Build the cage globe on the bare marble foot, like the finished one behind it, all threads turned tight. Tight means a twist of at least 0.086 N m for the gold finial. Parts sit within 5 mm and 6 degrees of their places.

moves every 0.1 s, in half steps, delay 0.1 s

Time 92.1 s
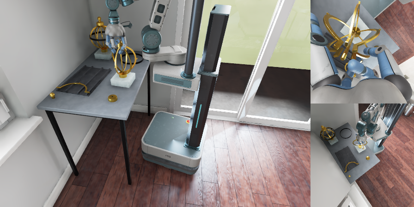C537 R445609522499600497476497403084t500374636i518500658m500477599r482500658e515527534

R500476500
R500460500
R498448500500496500500e507502493
R488446498499488504500
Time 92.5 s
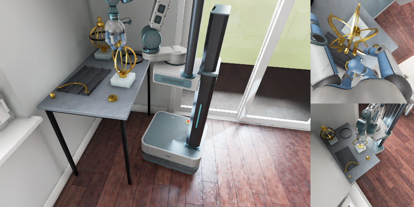C537 R445602522499600497476497403084t500374636i518500658m500477599r482500658e516527534

R471454497500476510500
R443488497505460519500
R420524495510448525500
R412548492517442528500
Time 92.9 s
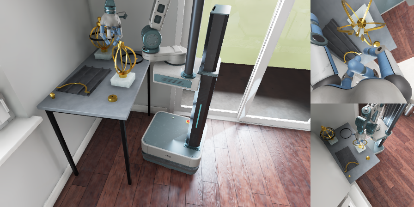C537 R436596521489599498498497400084t500374636i518500658m500477599r482500658e515527535

R410558496523444529500
R413562500527446528500
R413566500530448525500
R413570500532450525500
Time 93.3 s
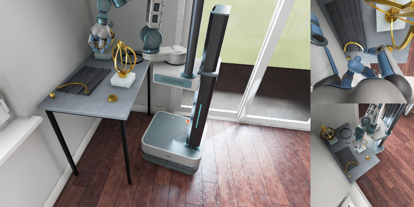C537 R414610520469595506541519411084t500374636i518500658m500477599r482500658e500524533

R415572500534450525500
R417572501536450523500
R417574503536452521500
R417578501536454521500
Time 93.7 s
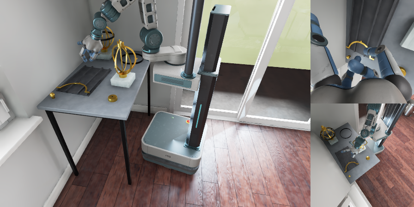C537 R398623520453587514562543435084t500374636i518500658m500477599r482500658e487525528

R421580501536454521500
R429582501535458519500
R439584502531464517500
R462582500522472513500
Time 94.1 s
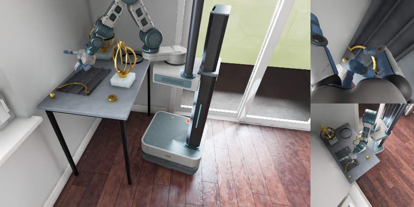C537 R381640520438577517571564470084t500374636i518500658m500477599r482500658e466532520

R482574499513482508500
R494556501
R500540500
R502522502
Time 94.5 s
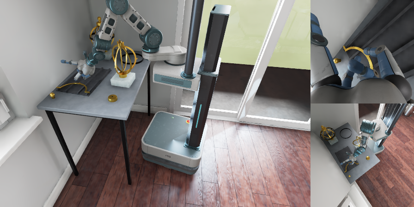C537 R377654520433572516570569483084t500374636i518500658m500477599r482500658e453543514

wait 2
R500500500
hold
Ri504500500r496500500
hold
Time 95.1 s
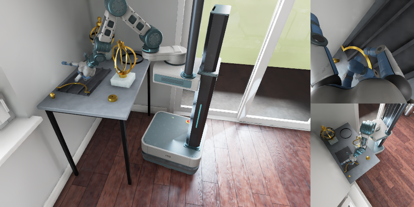C537 R377656520432572516570569483084t500374636i518500658m500477599r482500658e451545514

hold
hold
hold
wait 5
R500516500500498500500
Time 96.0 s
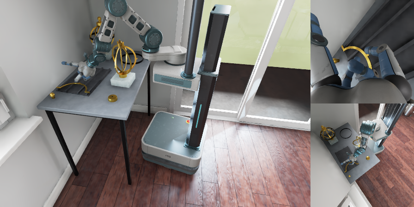C537 R377656520432572516570569483084t500374636i522500658m500477599r478500658e451545514

R498534500
R498542500
R498536498
R500522498
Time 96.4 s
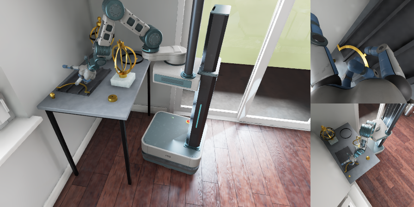C537 R377662520433572516570569483084t500374636i522500658m500477599r478500658e448549512

R500508500
hold
hold
Ri489500497r512500496
Ri488500496
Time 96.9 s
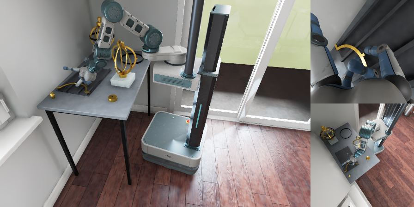C537 R377664519432572516570569483084t500374636i522500658m500477599r478500658e446551511

Ri488500496r512500496
Ri487500494r512500495
Ri486500493r513500494
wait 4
R500488500
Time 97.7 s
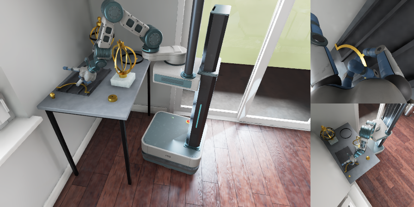C537 R377664519432572516570569483084t500374636i516500657m500477599r485500656e446551511

R500476500
R502464500
R500456500
R500456500
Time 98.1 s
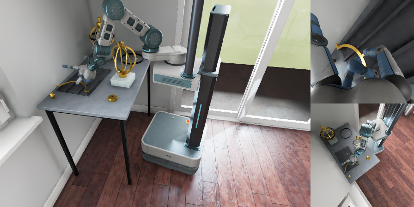C537 R377660519432572516570569484084t500374636i515500657m500477599r484500657e449548513

R500462500
R500478500
hold
hold
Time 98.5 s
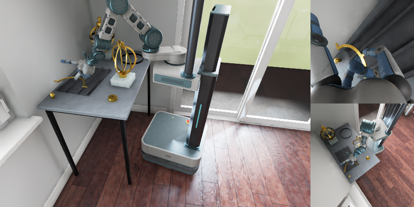C537 R377652519432572516570569484084t500374636i515500657m500477599r484500657e453542515

R500486500498508500500
R504472499492516503500
R510462498486528504500
R516458499481540507500
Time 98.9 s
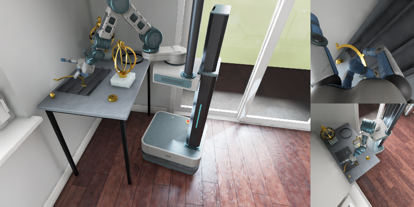C537 R377649519433572518568570478084t500374636i515500657m500477599r484500657e455541514

R521454495474552512500
R525456494468564515500
R528460496465572520500
R528464496463576524500e529492453
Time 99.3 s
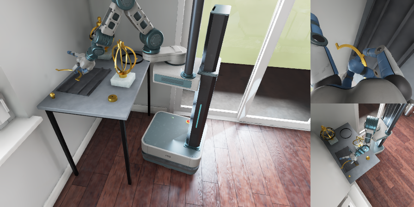C537 R382640519436571528549566443084t500374636i515500657m500477599r484500657e462536510

R528466496464576528500
R528466496465574532500
R524470498467574534500
R522470500467574536500
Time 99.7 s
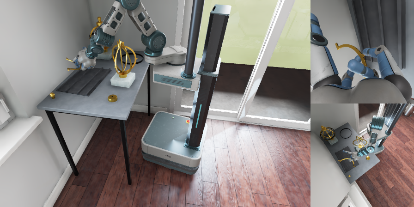C537 R388632519442569544489547412084t500374636i515500657m500477599r484500657e469535500

R522472498468574540500
R522472498468572542500
R520472501469570544500
R521472503469570544500
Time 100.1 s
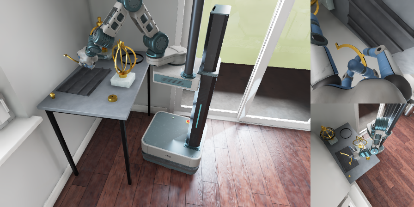C537 R393627519449566555440519422084t500374636i515500657m500477599r484500657e471535495

R521474503471570545500
R520476501471570547500
R523476502473570549500
R523476504473568549500
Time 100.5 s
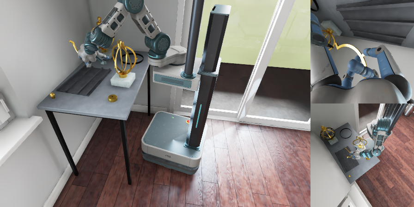C537 R397621520459565564410479463084t500374636i515500657m500477599r484500657e473536491

R525478504473568549500
R527482504476568551500
R529484505478568550500
R532486507478570550500
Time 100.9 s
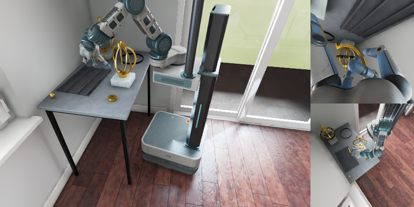C537 R404616521470565570422441522084t500374636i515500657m500477599r484500657e474537488

R534492509477568548500
R538498508481562546500
R538504508486552537500
R538512510490540526500
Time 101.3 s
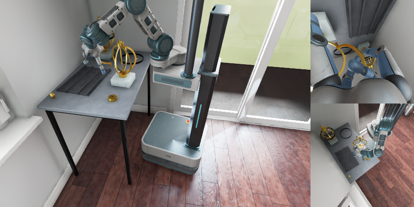C537 R410615522480568571460429558084t500374636i515500657m500477599r484500657e476536488

R534518511494522515500e518496497
R530518507
R519510503
R507504503500500498500
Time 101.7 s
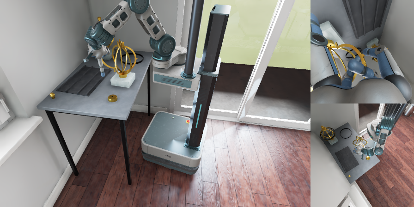C537 R418618524484569570481428567084t500374636i515500657m500477599r484500657e479535488

R500500502
hold
hold
R507502503
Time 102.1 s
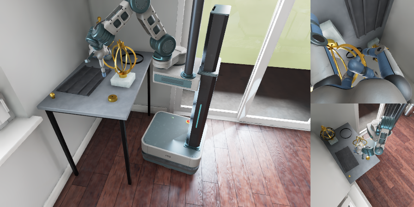C537 R419618524485570570481428567084t500374636i515500657m500477599r484500657e480535488

R515504506
R523506506
R527508506
R523514506
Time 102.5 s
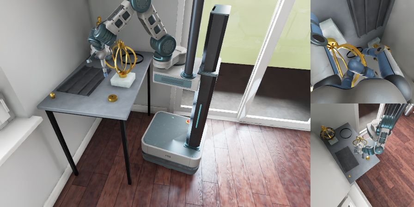C537 R422619525485570570481428567084t500374636i515500657m500477599r484500657e482534489

R517518505
R511518502
R506514501
R502508500
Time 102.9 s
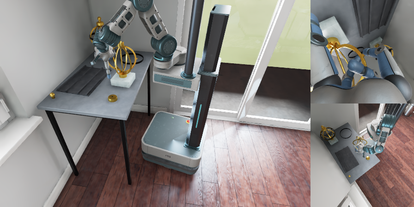C537 R426623527485569570481428567084t500374636i515500657m500477599r484500657e483534489

R500504500
hold
hold
R500508500
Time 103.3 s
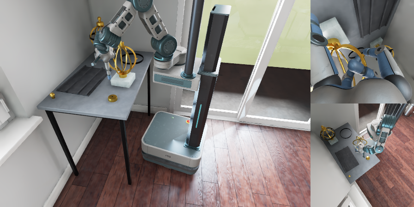C537 R426624526485570570481428567084t500374636i515500657m500477599r484500657e483534489

R500514500500498498500
R500518498502498498500
R500516498502498498500
hold
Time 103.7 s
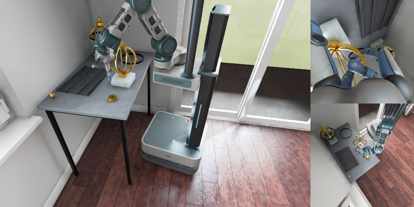C537 R426627526485569571479428566084t500374636i515500657m500477599r484500657e481535488

R500502500
hold
hold
R500500500
Ri507500500r493500500
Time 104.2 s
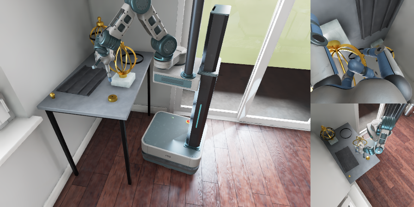C537 R425628526485569571479428566084t500374636i515500657m500477599r484500657e481535487

hold
hold
Ri506500500r494500500
Ri502500500r498500500
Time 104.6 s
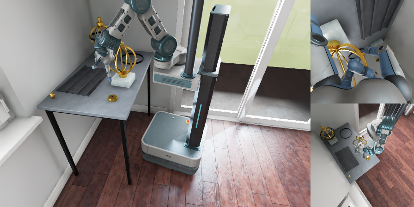C537 R425628526485569571479428566084t500374636i522500657m500477599r478500657e481535487

Ri500500501r500500501
hold
hold
Rr501500500
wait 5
R499494496496506499500
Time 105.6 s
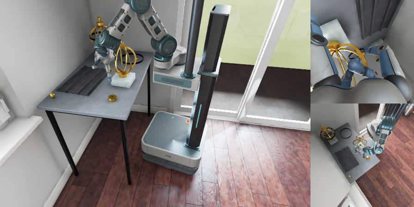C537 R425628526485569571479428566084t500374636i522500657m500477599r478500657e481535487

R496486490492512499500
R491476481488518498500
R482466477485520496500
R462446480489514498500
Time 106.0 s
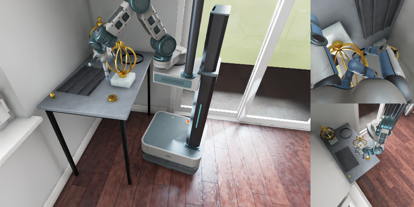C537 R424624523493574567485433573084t500374636i522500657m500477599r478500657e480535488

R444434495494506499500
R453442548493504497500
R471460606493506495500
R493474631491506495500
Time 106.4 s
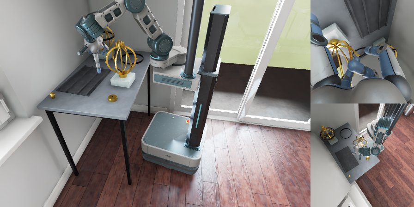C537 R415612527498578562487438577084t500374636i522500657m500477599r478500657e474536492

R507486618491506495500
R510502588493504497500
R506516560496502499500
R503514530
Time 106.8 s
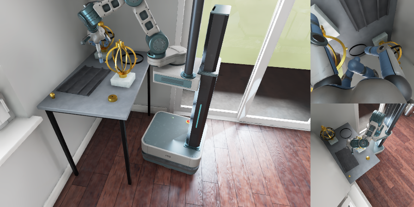C537 R416611549503582557488443581084t500374636i522500657m500477599r478500657e473532507

R502506510
hold
hold
hold
Rt500502501i505500502m500501506r495500502
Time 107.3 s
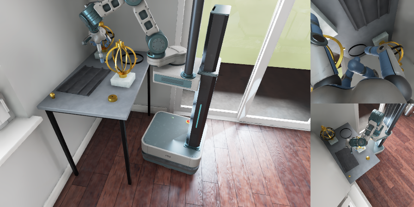C537 R416612552503582557488443582084t500374636i522500657m500477599r478500657e473531509

Rt500509508i523500506m500517537r478500506
Rt500520515i567500501m500562562r433500501
Rt500527519i590500484m500594556r410500484
Rt500524514i577500477m500601528r422500477
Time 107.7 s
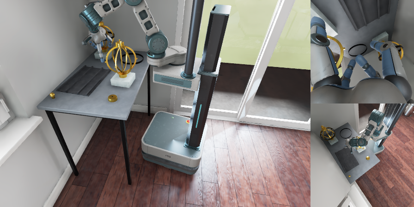C537 R416612552503582557488443582097t500387647i559500664m500503645r441500664e473531509

Rm500568503
Ri519500487m500539493r481500487
Ri509500493r492500493
hold
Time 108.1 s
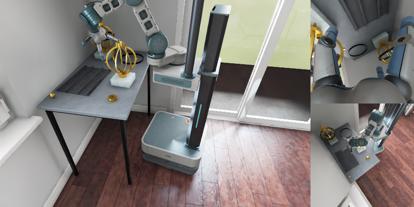C537 R416612552503582557488443582160t500406657i621500641m500588659r379500641e473531509

R500494502t500512500m500490499
R503482506t500513500m500489500
R507492517498502498500t500512500m500489500
R509524533496504499500t500511500m500490500
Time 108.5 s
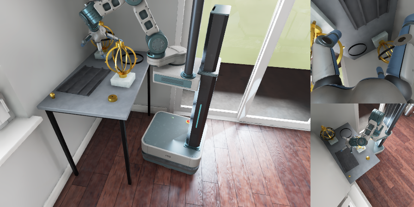C537 R416610553503582557489444582144t500419658i624500638m500582658r376500639e474531510

R508556549492510499500t500512500m500489500
R503576558484516499500t500512500m500490500
R503582570476524500500t500511500m500490500
R512580585468530503500t500512500m500490500
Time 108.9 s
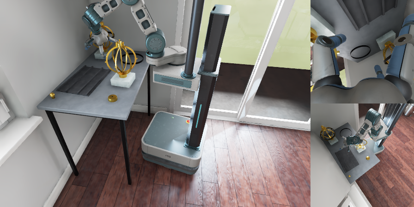C537 R417623563509586549496451587121t500431658i624500638m500572658r376500639e470532516

R527570593463534508500t500512500m500490500e486510591
R544558596464534514500t500512500m500490500
R560550596466532518500t500512500m500489500
R572546596471530519500t500512500m500489500
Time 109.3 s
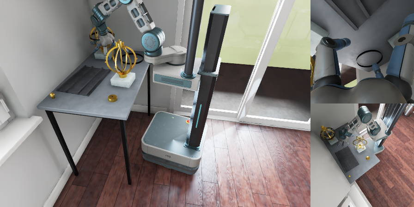C537 R424637582513596524520474594096t500446658i624500638m500560658r376500639e465535534

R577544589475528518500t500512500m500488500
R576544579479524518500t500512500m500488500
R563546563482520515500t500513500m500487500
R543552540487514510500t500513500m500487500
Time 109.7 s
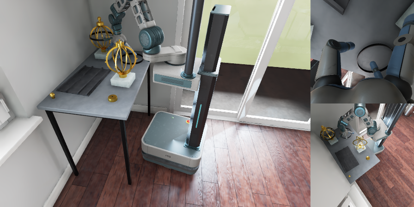C537 R439647600504600505540494591067t500461658i624500638m500547658r376500639e471534554

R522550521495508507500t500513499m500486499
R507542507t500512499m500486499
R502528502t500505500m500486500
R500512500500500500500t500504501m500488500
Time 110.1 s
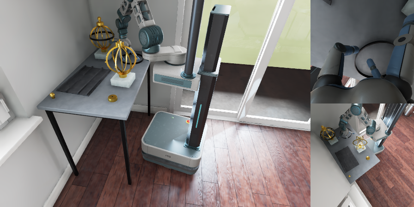C537 R443657603500600500545500589036t500476657i624500638m500531658r376500639e471537564

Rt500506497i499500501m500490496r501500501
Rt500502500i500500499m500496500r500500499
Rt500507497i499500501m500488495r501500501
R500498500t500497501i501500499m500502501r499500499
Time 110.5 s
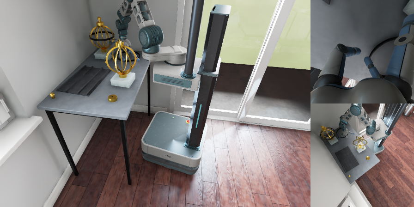C537 R443658603500600500545500589021t500480656i623500639m500521656r377500639e471538565

R502488500t500506498i498500502m500491496r502500502
R498476502t500496502i501500499m500505503r499500499
R483466521
R468466540
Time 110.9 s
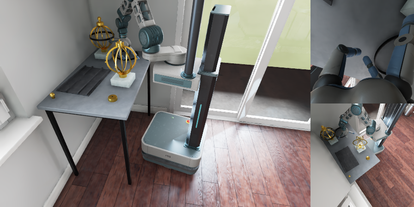C537 R442654604500600500545500589016t500482656i623500639m500517655r377500639e472537564

R468490550
R477516544m500501500
R488532526
R495534509
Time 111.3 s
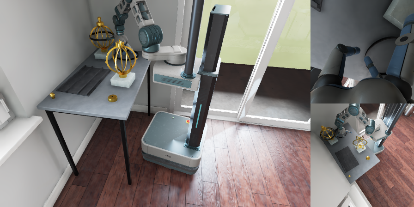C537 R436655613500600500545500589023t500479658i624500638m500521658r376500638e468541571

R500522500
hold
hold
hold
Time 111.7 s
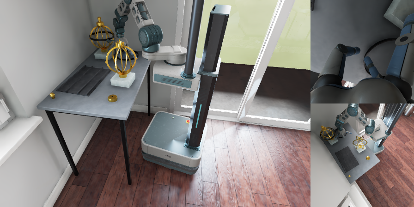C537 R436658613500600500545500589023t500479658i624500638m500521657r376500638e467542572

R500500500
R500494500
R500484500
R495472509
R488464526
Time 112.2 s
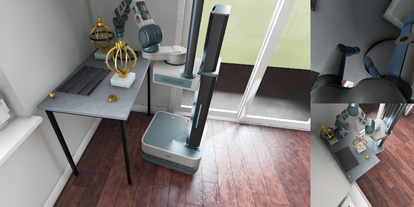C537 R436655613500600500545500589023t500479658i624500638m500521657r376500638e468541571

R482476537
R475504536
R478526524
R490534512
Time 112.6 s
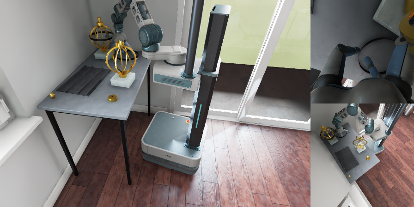C537 R432653620500600500545500589023t500479658i624500638m500521657r376500638e466544576

R499528504
hold
Ri498500502
Ri497500503
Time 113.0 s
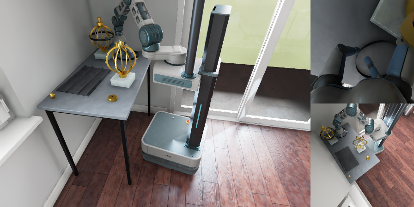C537 R431657621497600502545500590023t500479658i626500636m500521657r376500638e466544577

Ri497500503
R496506501i497500503
R498496500
R500484502495500493500i497500503
